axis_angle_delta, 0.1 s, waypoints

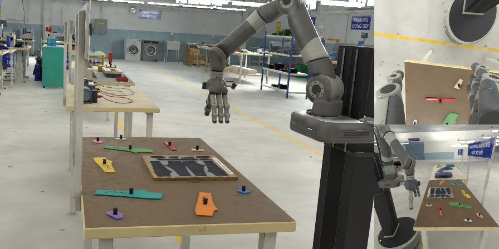R 376 -394 141, 0 0 -100, 0 100 0, 152, tips 0 -92 176, 30 90 178, 0 90 178, -30 90 178. Base. Camera 1218 1760 524, -31 -93 -19, -95 30 6

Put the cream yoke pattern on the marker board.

position: 0.0 0.0 -1.7
base: 0.0 0.0 0.0
